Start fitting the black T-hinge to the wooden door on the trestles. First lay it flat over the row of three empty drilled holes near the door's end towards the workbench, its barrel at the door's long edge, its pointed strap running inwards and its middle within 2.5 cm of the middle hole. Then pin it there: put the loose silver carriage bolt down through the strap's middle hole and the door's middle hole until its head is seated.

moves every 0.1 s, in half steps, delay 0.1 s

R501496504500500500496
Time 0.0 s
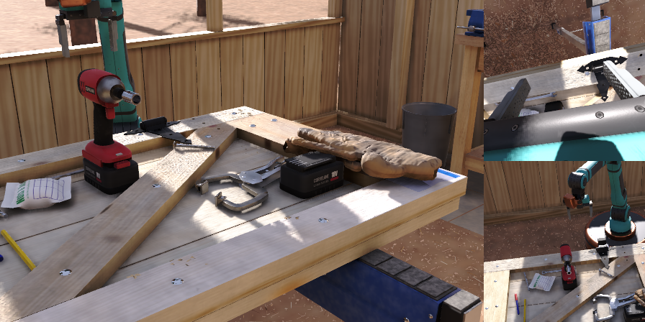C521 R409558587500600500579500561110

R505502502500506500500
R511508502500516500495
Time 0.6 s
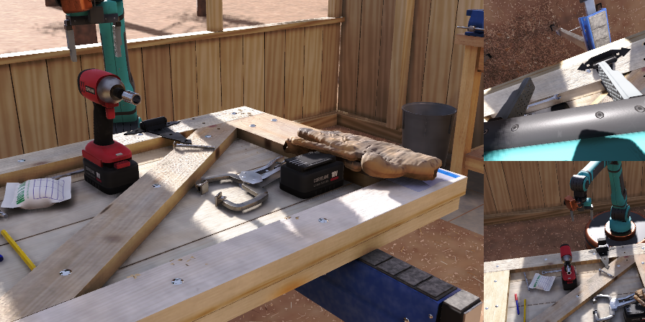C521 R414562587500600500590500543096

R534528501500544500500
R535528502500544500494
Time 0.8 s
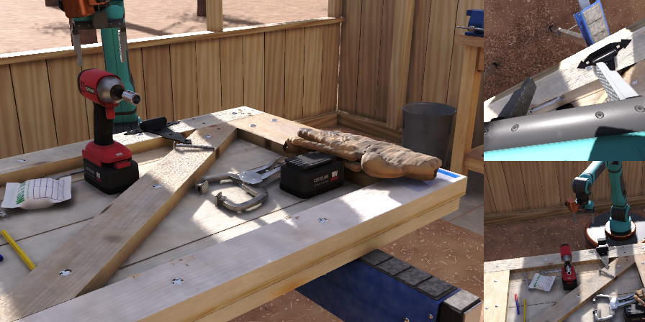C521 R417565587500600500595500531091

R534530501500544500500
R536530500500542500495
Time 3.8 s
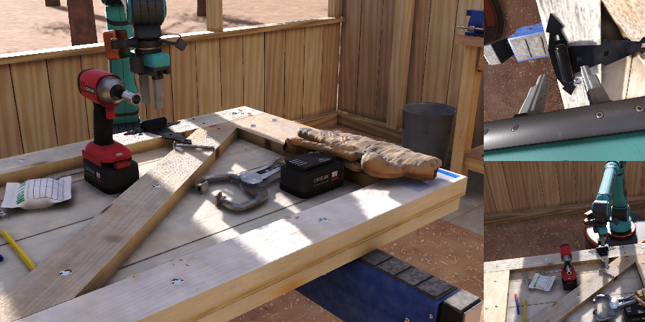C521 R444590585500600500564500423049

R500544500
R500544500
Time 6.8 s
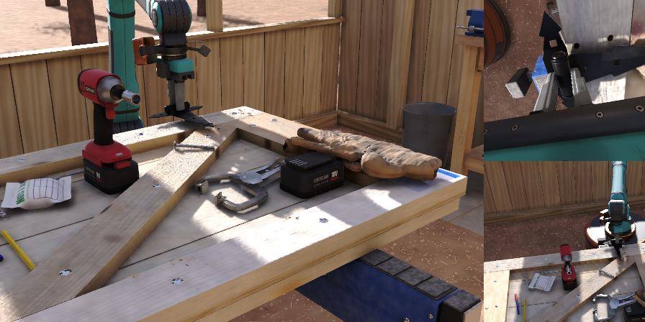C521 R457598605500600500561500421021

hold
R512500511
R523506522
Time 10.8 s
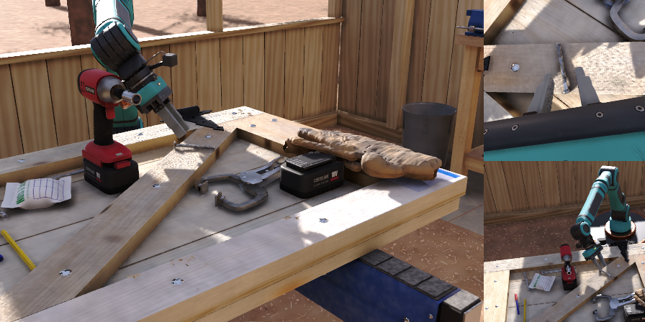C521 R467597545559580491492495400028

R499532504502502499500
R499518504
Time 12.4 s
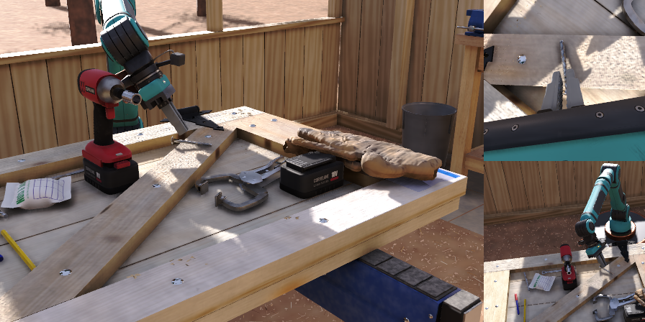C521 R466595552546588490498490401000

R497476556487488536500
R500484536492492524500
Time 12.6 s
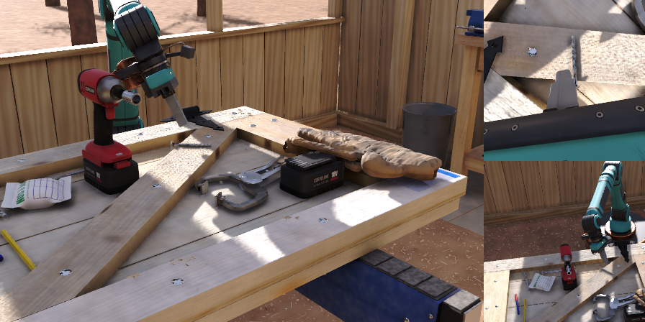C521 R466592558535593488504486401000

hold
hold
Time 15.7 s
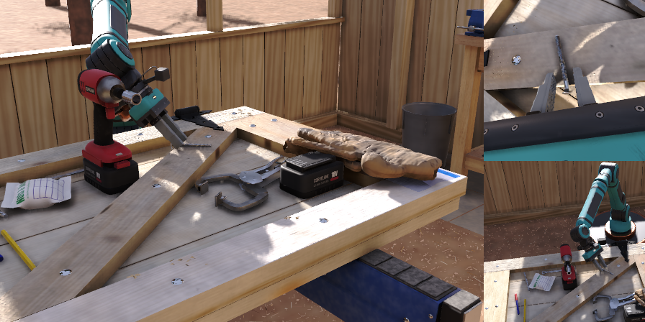C521 R465603550564577490485500401013

hold
hold
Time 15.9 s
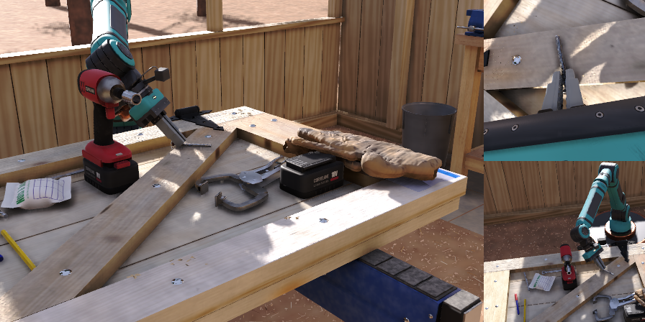C521 R465603550564576490485500401007

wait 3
R500476511496498508500
R498456520495494515500
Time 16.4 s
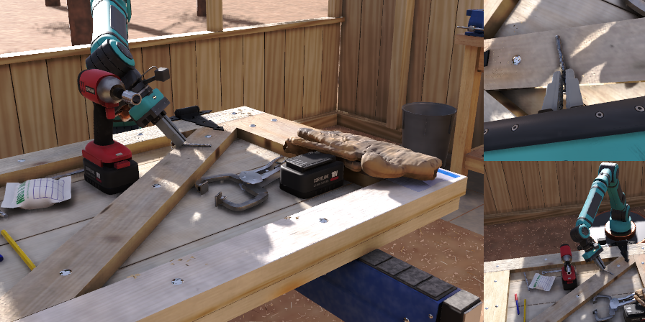C521 R465603550563577490485500401007

R498446535490490527500
R496454544489488534500
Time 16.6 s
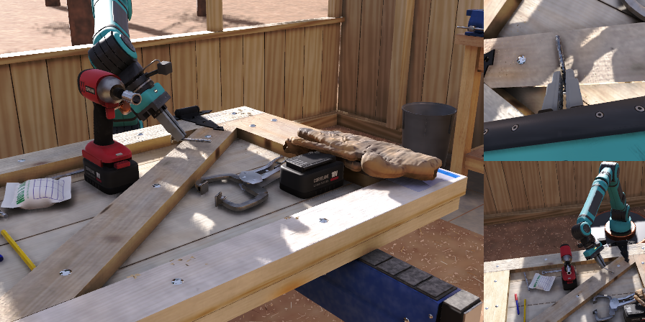C521 R465598553558581490488496401007

R498464549488486538500
R497468552486486539500
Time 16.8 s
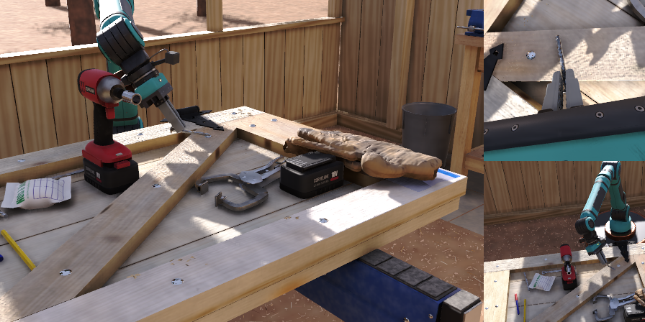C521 R465595557549587489493491401007

R498472554487486541500
R500474555485486541500
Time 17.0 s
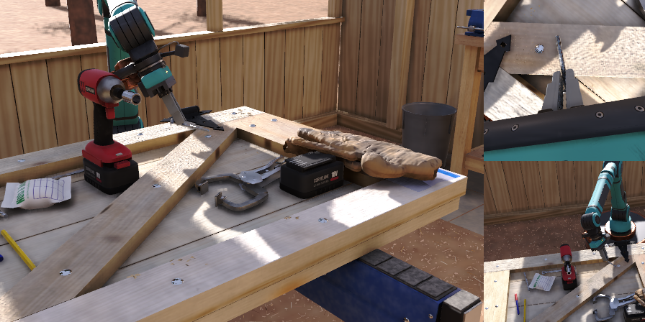C521 R464592561538592487499487401007

R502476554487486541500
R502476554487484541500
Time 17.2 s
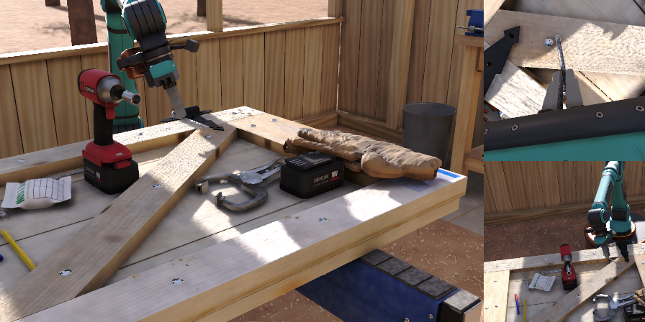C521 R465590566527595485505483402007

R505476556487484541500
R505476556487484541500
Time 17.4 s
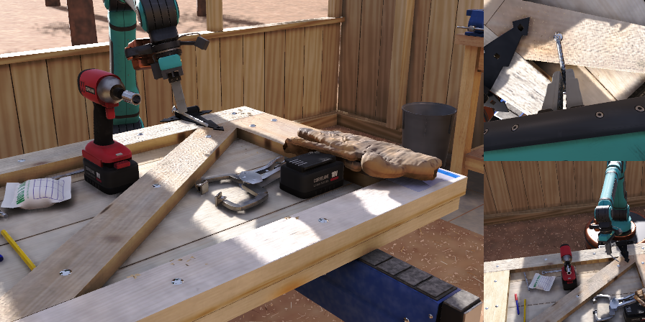C521 R465589571516597482513480403007

R507478557486486539500
R507478557486486539500
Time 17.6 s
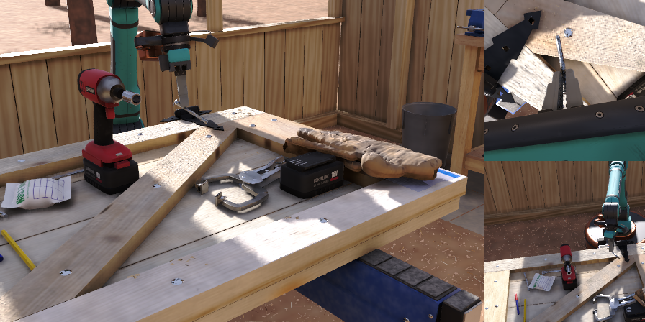C521 R465587575504598479520478404007

R508478559484486540500
R511480560485486541500
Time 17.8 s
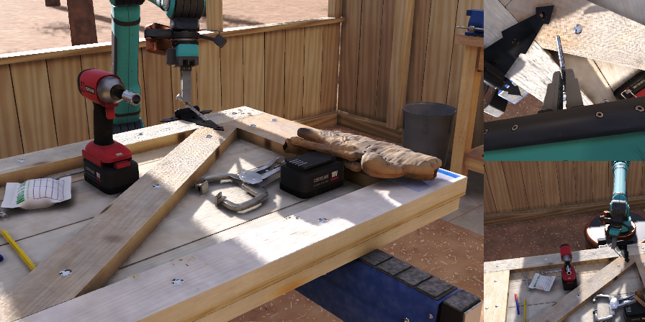C521 R466585580494596474527477406007

R511484560487486541500
R513490559487486541500
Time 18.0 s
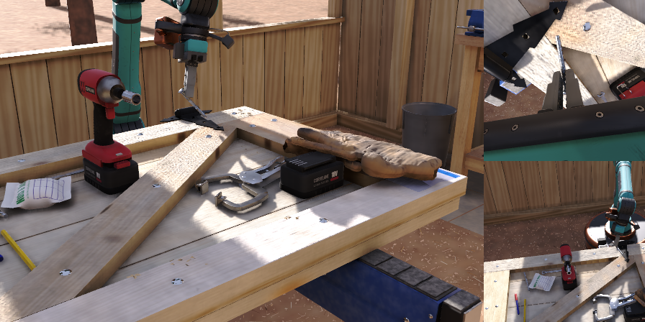C521 R467584586483594469534476409007

R512496557487484541500
R513502555486484539500
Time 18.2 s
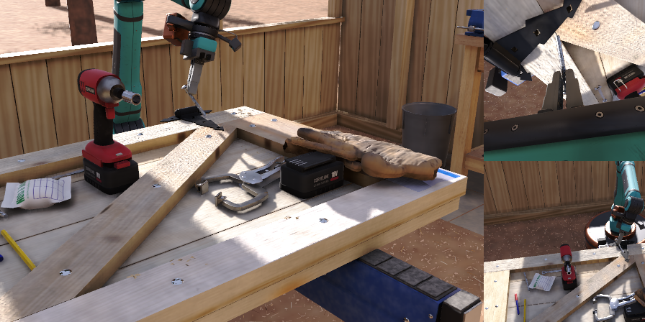C521 R468583591473589465541478412007

R514508540487486536500
R515508524489488534500
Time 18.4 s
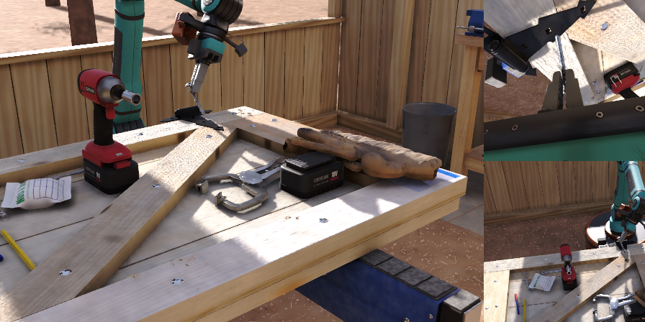C521 R470584595464584460548479415007

R512512511492492526500
R508510506494494519500
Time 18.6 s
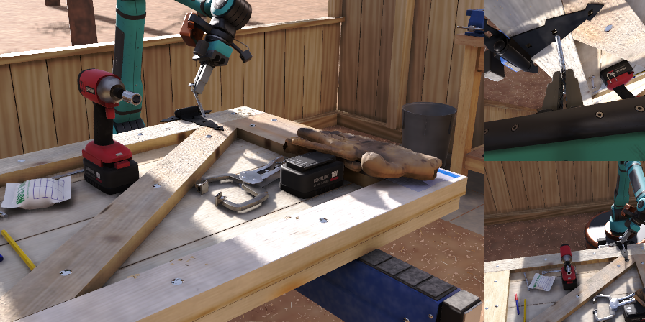C521 R471585596458579456552482417007

R503506503
hold
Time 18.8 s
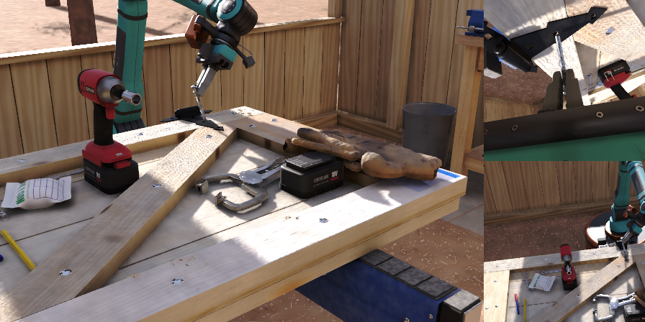C521 R472586596455577455554483418007

hold
hold
hold
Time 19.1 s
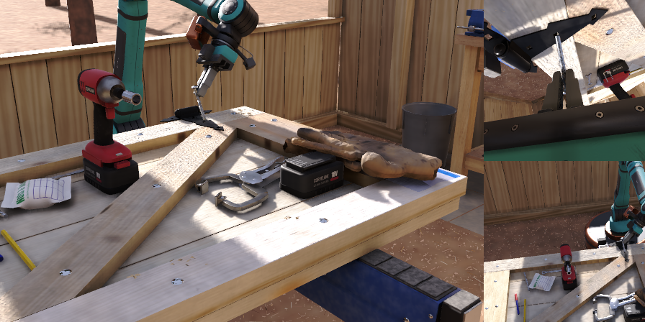C521 R472587596455577454554483418007

hold
R498498501
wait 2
R498500501
R498502501
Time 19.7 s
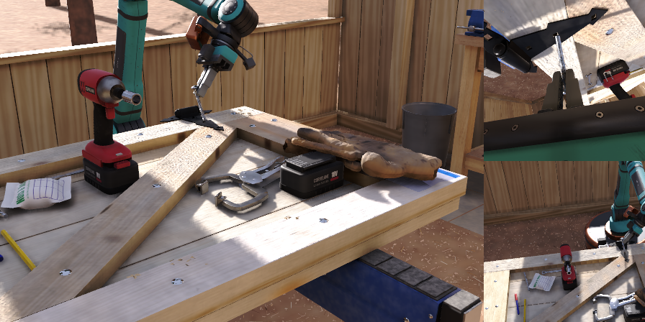C521 R472587596455577454554483418007

R498504501
R499504503
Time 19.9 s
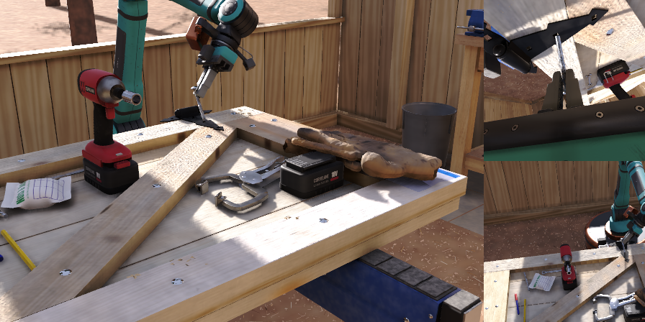C521 R472587596455577454554483418007

R495504504
R492502503
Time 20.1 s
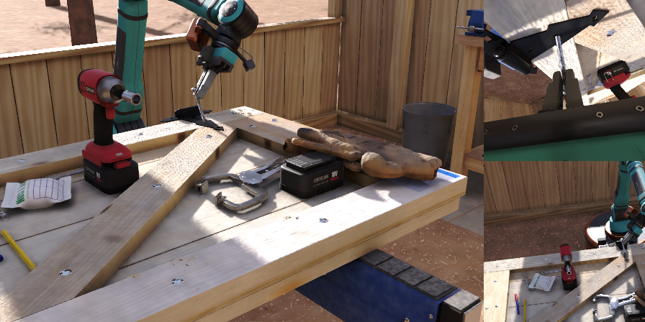C521 R471588596455577454554483418007

R496502501
R503500501
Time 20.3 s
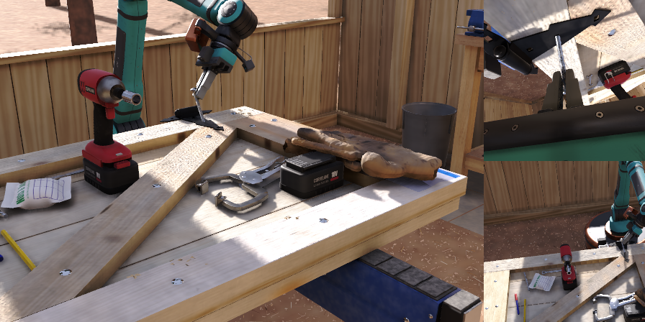C521 R471588596455577454554483418007

R504500501
R501500502
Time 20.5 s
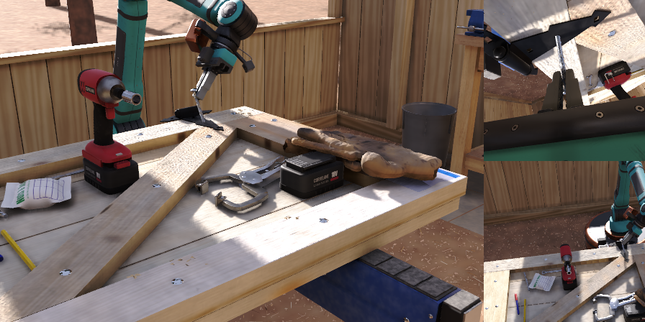C521 R471588596455577455554483418007

R496500501
R494500502499500503500
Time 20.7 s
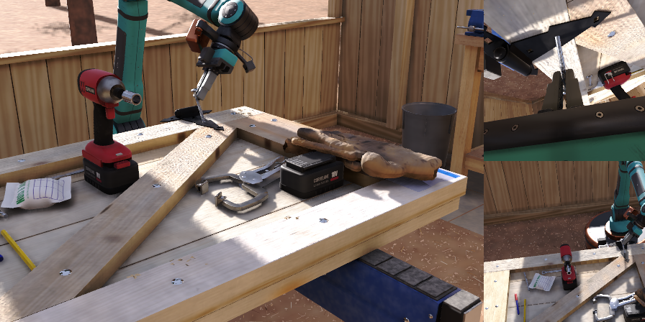C521 R471589596455577454554483418007

R503500501501500515500
R513500500503500527500
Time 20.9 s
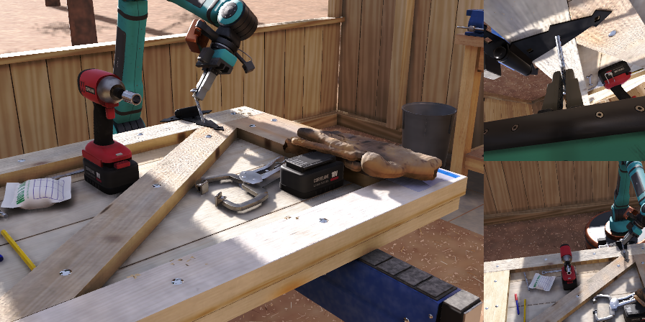C521 R471589596453576454554484418007

R515500499504500524500
hold
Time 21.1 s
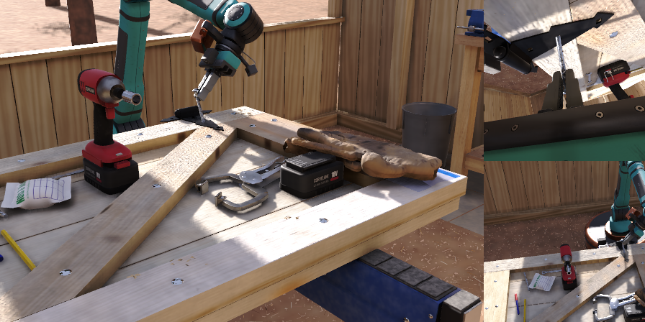C521 R473589596446572456556491417007

R501496502499500503500
R499496503
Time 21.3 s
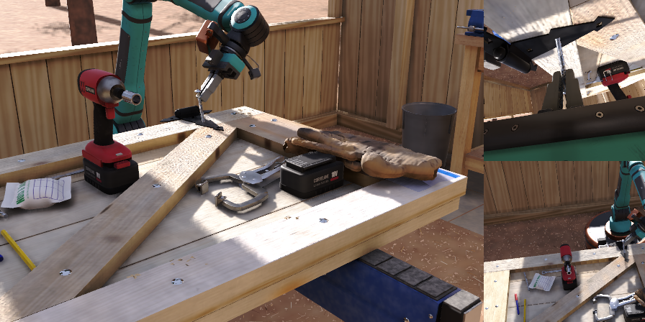C521 R473589596445571456556491417007

hold
R501498502501500502500
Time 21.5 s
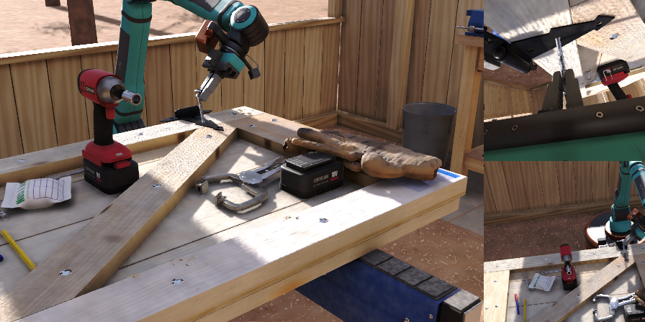C521 R473589596446571455556491417007

R506502500503500514500
R515508499503500527500
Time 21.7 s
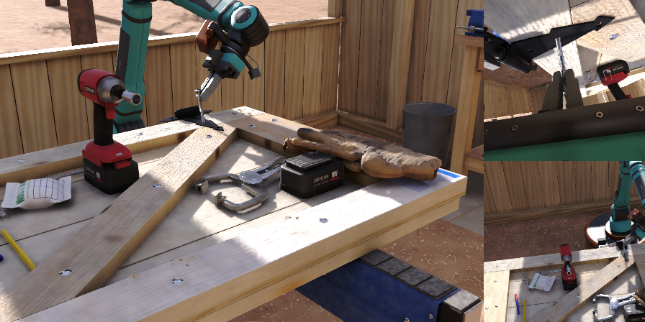C521 R473589596444570456556493417007

R515528499502500525500
R506548500
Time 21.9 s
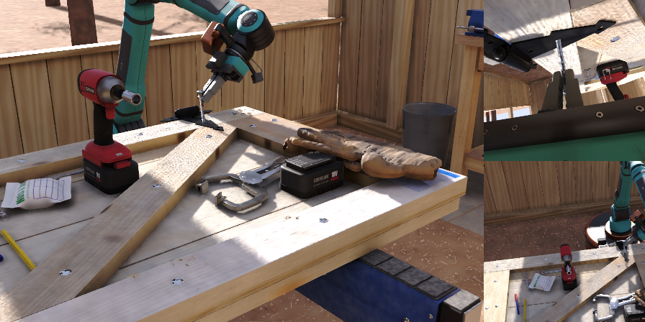C521 R475591595438565457556499417007

R501556502
R498554501500500500510
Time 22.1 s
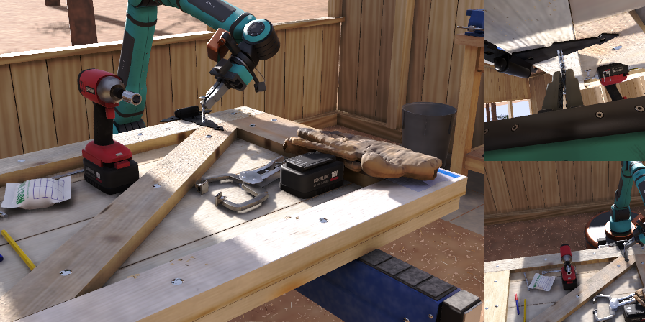C521 R475597595437564457556500417007

R498536501500500500506
hold
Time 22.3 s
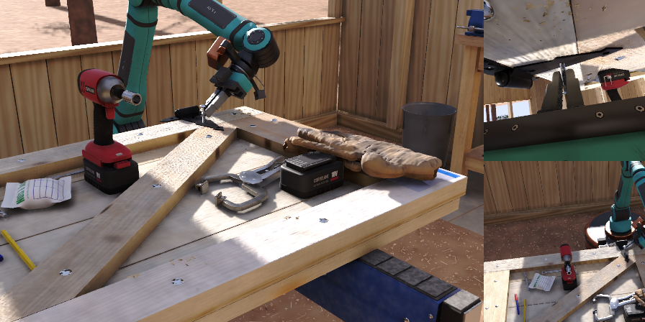C521 R475601595436564457556500417014

hold
R499496503501500497500
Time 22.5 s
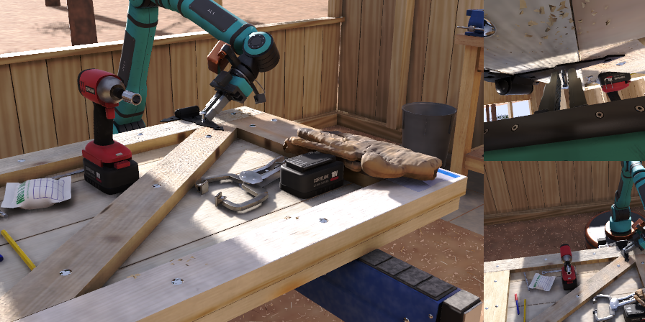C521 R475601595436564457556500417013

R501496502506500492500
R501498502511500483500
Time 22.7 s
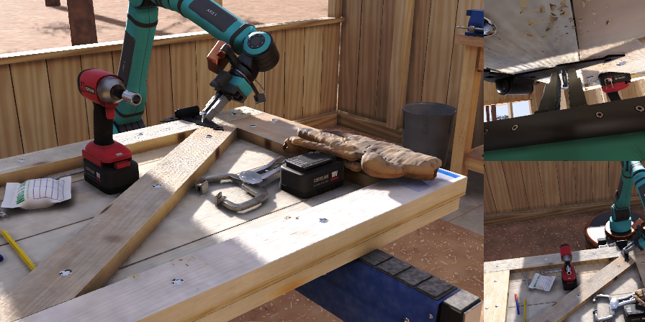C521 R475601595437565457556500417013

R503500503518500474500
R505500507522500467500
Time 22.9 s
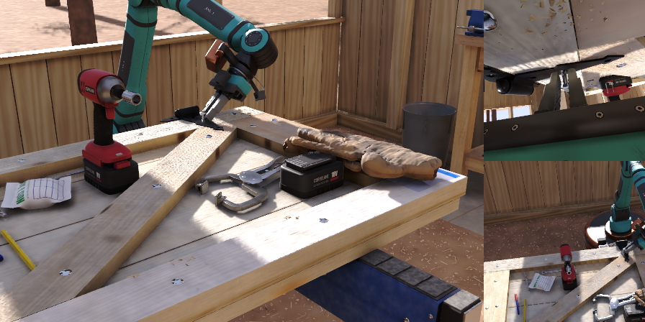C521 R476602596442572461556500417013

R505500507525500463500
R505498507525500463500
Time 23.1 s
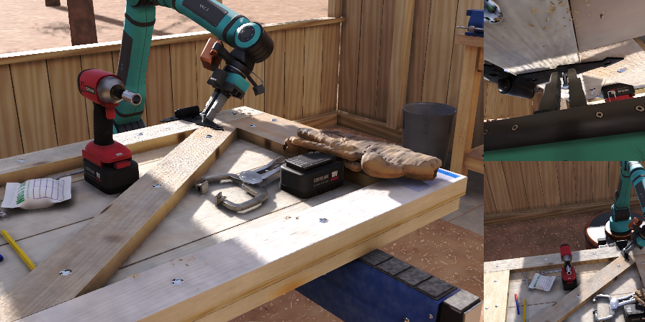C521 R476602596451580467556500417013

R506498504523500464500
R503500503522500467500
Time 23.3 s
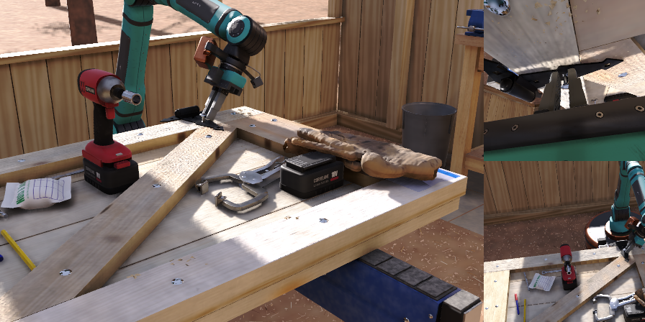C521 R477602597460588473556500417013

R503500501522500467500
R501500502522498467500
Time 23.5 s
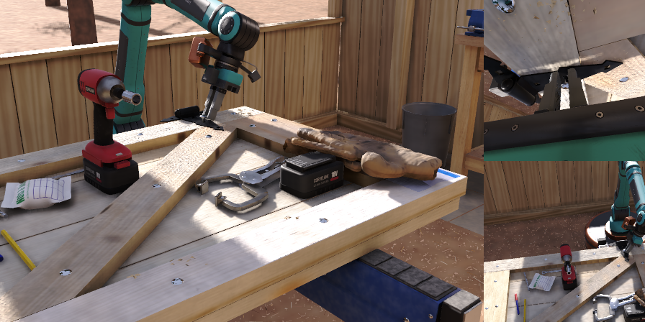C521 R478602597469593479556500417013

R501500502521500469500
R501500502518500472514
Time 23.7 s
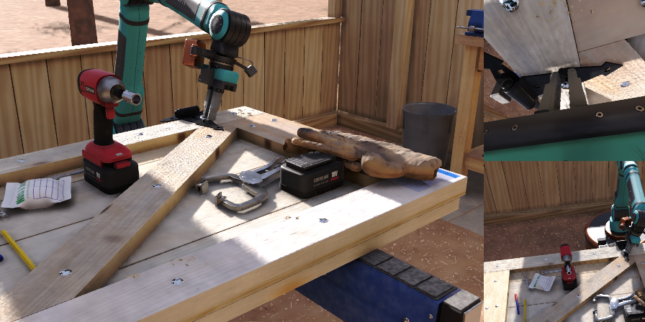C521 R478602597479597486556500417013

R498500501514500480500
R496500499511500483500
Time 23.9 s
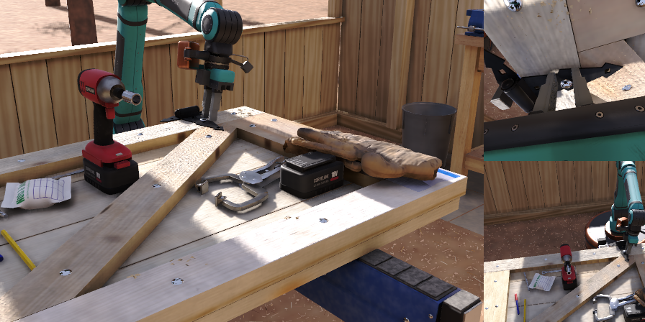C521 R478603597487599491556500417027

R490500497511500483500
R484500491514500480500
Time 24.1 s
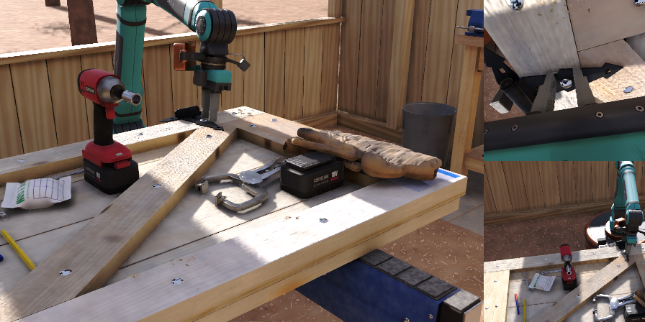C521 R477603597491599494556500417027

R481500490513500483500
R484500491509500488500
